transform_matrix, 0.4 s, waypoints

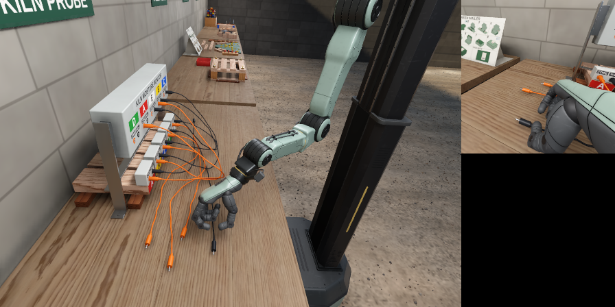R 503 439 39, -2 49 -87, 100 5 0, 9, tips 22 36 129, 23 77 130, 8 52 90, -13 48 79. Base. Camera 491 939 622, -3 -85 -53, -100 0 6
matrix: -0.049 0.999 -0.022 0.503 0.871 0.053 0.488 0.439 0.489 0.005 -0.872 0.039; gripper: 0.009; thumb: 0.022 0.036 0.129; index: 0.023 0.077 0.130; middle: 0.008 0.052 0.090; ring: -0.013 0.048 0.079
base: 0.000 0.000 0.000

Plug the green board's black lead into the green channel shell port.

matrix: -0.025 1.000 -0.010 0.501 0.873 0.027 0.488 0.467 0.488 0.003 -0.873 0.003; gripper: 0.008; thumb: 0.022 0.037 0.129; index: 0.023 0.075 0.130; middle: 0.007 0.052 0.090; ring: -0.013 0.048 0.080
base: 0.000 0.000 0.001
